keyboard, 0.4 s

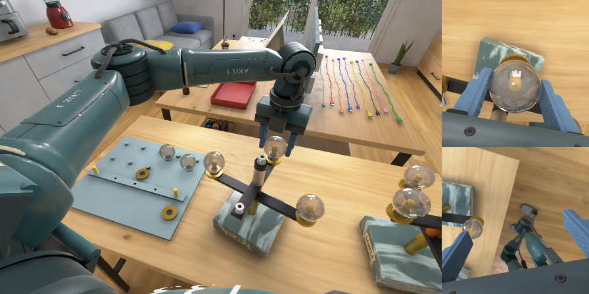R 530 212 -24, 0 100 -1, 18 -1 -98, 110. L 136 361 400, 0 100 0, 88 0 -47, 56. Base. Head 28 42. Camera 583, 0 67 74, 100 0 0

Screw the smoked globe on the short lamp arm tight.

L> a1 e45 x4
